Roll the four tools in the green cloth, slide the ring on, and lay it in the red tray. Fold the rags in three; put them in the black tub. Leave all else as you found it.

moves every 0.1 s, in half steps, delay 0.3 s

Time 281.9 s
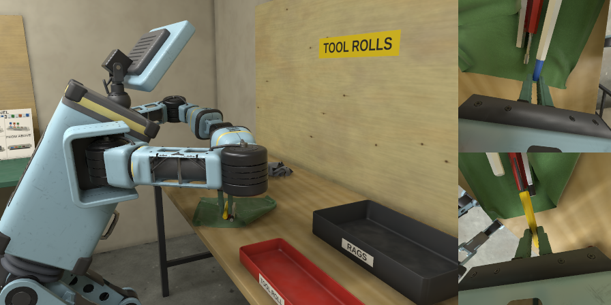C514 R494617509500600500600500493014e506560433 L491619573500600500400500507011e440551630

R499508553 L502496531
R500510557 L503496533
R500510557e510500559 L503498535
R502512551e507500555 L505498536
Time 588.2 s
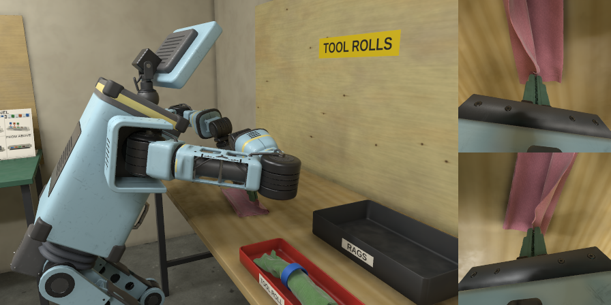C514 R514622542516596521561474575002e526573457 L499621598525597496405525518002e440564661

R485522495503480496500 L485520495497524495500
R489516496503482496500 L489518496499518496500
R491514496502488498500 L492514498500512498500
R495512497502492500500 L495510497500508500500
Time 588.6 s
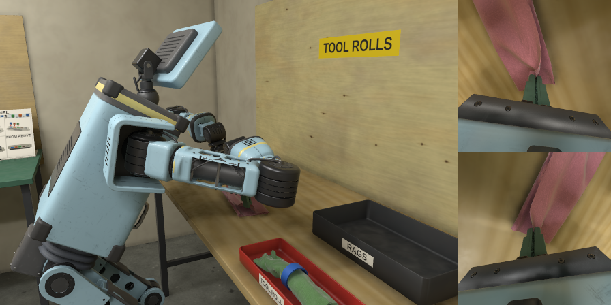C514 R511626541515596525548471583002e525575453 L496625597527596490410529534002e435566664

L498506500500504500500
hold
hold
hold
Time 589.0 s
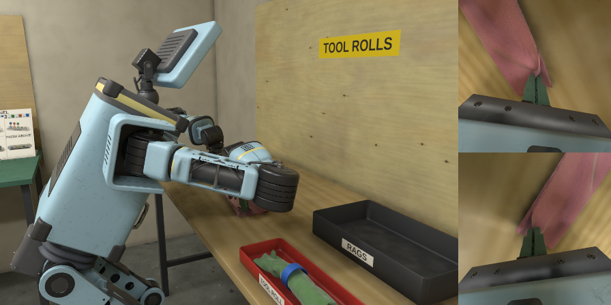C514 R510628540513595528542469586002e524576451 L495627597527596488413530540002e434567665

R500500500500500500510 L500500500500500500510
R500500500500500500507 L500500500500500500507
hold
R498500500500500500497 L500500500500500500497
hold
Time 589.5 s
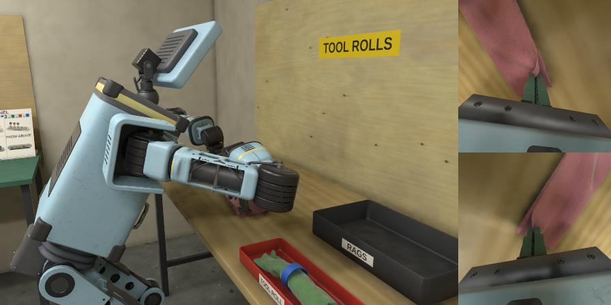C514 R510628540513595528542469586012e524576451 L495627597527596488413530540012e434567665

R500500500
R500500500500500500508 L500500500500500500509
L498500500
hold
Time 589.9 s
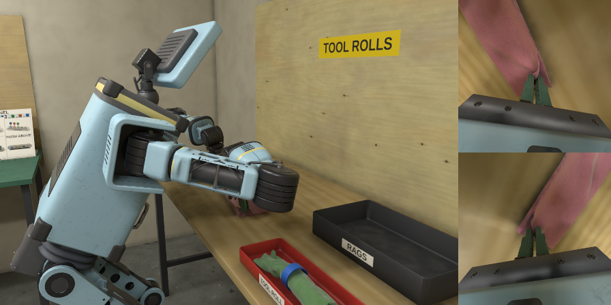C514 R509628540513595528542469586007e524576451 L495627597527596488413530540006e434567665

hold
R500498498500500500506 L500500502500500500506
L500498502
R499494496498500500504 L496492501500500500504
